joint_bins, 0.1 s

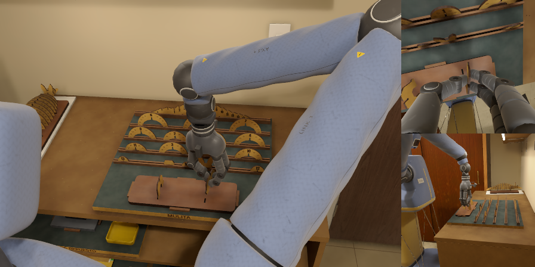R joints 131 34 -128 127 -65 19 -79, 606 -193 89, -1 -8 -100, -26 -96 8, 0, tips 0 -10 175, 15 10 177, -15 10 178. Torso joints 586. Base. Camera -147 -307 905, 75 14 -65, 15 -99 -4

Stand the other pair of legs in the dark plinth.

128 128 129 130 129 127 115 0 128 128 128 128 128 128 128 128 128 128 128 128 128
